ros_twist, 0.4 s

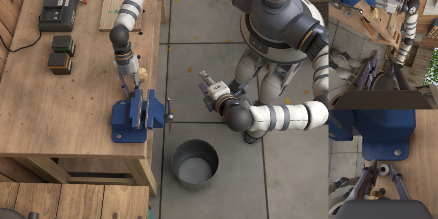R 562 -197 885, 28 43 -86, 71 -70 -11, 30. L 418 43 1088, -30 -82 -49, -9 -49 87, 30. Camera 839 434 2064, -24 -37 -90, -74 67 -8

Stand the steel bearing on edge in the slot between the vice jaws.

right_twist: {linear: {x: -0.006, y: -0.006, z: 0.015}, angular: {x: 0.01, y: -0.01, z: 0.03}}
right_gripper: {position: 0.000}
left_twist: {linear: {x: 0.000, y: 0.000, z: 0.000}, angular: {x: 0.00, y: 0.00, z: 0.00}}
left_gripper: {position: 0.030}
